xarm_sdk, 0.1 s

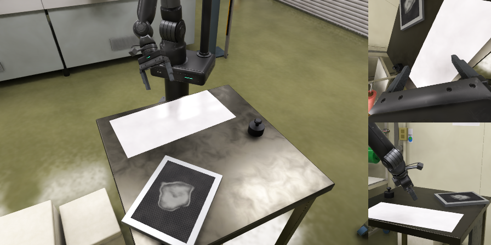R 514 130 966, 48 49 -73, 15 -86 -48, 107. Camera 1316 530 1534, -71 -26 -66, -35 94 1
arm.set_servo_cartesian([514.1, 129.8, 966.3, -146.4, -28.9, -8.1])
arm.set_gripper_position(827)

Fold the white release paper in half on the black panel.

arm.set_servo_cartesian([521.3, 151.7, 939.2, -156.3, -35.1, 9.2])
